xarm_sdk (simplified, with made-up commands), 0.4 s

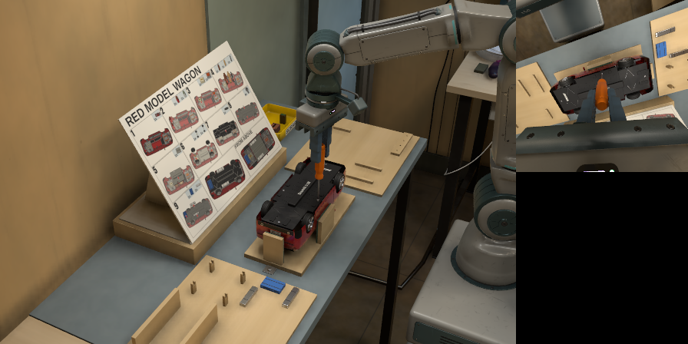R 415 135 220, 1 0 -100, 22 98 0, 17. Camera -48 1219 983, 40 -72 -57, -88 -48 -2
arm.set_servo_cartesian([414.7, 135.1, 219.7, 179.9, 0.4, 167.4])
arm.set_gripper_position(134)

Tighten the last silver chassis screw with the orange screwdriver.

arm.set_servo_cartesian([413.6, 133.8, 217.3, 179.9, 0.0, 112.1])
arm.set_gripper_position(1)
